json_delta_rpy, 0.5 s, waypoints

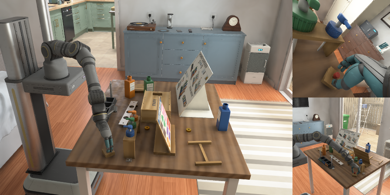R 510 -451 40, 0 0 -100, 51 -86 0, 32, tips 13 17 104, 20 62 105, 5 62 105. Base. Camera 801 -1245 692, -14 88 -44, 99 16 1

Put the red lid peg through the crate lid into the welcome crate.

{"arm": {"position": {"x": 0.0, "y": 0.0, "z": 0.1}, "grip": 0.22, "thumb": {"thumb_x": 0.1, "thumb_y": 6.4, "thumb_z": 0.0}, "index": {"index_x": 0.0, "index_y": -7.9, "index_z": 0.0}, "middle": {"middle_x": 0.0, "middle_y": -7.7, "middle_z": 0.0}}, "base": {"forward": 0.0, "left": 0.1, "turn_left": 0.0}}
